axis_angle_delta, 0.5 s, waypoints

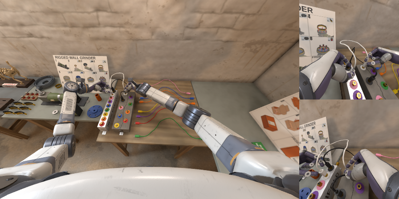R 665 187 102, 4 78 -63, 100 -4 2, 0, tips 15 35 124, 17 55 125, 6 44 68, -10 40 60, -22 41 54. L 640 302 120, 0 -75 -66, -100 4 -4, 10, tips 15 -29 125, 15 -64 125, 7 -44 74, -10 -40 66, -22 -39 60. Base. Head 0 52. Camera 125 1 655, 62 0 -78, 0 -100 0

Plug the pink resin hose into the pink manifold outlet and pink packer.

right position: 0.3 -5.9 7.9; rotation: -0.98 0.16 -0.11 6.5; gripper: 1.0; thumb: 0.0 -0.6 0.0; index: -0.3 1.0 0.0; middle: 0.0 0.0 0.6; ring: 0.0 0.0 0.6; little: 0.1 -0.2 0.6
left position: 0.0 2.5 7.3; rotation: 0.97 -0.23 -0.07 5.6; gripper: 1.0; thumb: 0.0 0.0 0.0; index: 0.0 0.0 0.0; middle: 0.0 0.0 0.0; ring: 0.0 0.0 0.0; little: 0.0 0.0 -0.1
base: 0.0 0.0 0.0
head: -0.1 0.0
